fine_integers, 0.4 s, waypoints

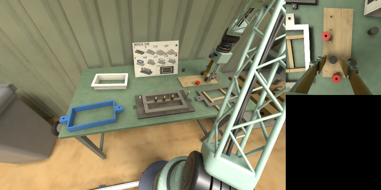R 690 -519 56, 0 0 -100, 99 -14 0, 64. Base. Head -11 48. Camera 57 195 648, 66 -13 -74, -19 -98 0
68966,-51872,5560,-23720,-20594,-32,6426,0,0,0,-1935,8368

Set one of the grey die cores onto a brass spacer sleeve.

68955,-51859,4880,-23762,-20629,15,6425,-2,22,1,-1942,8368
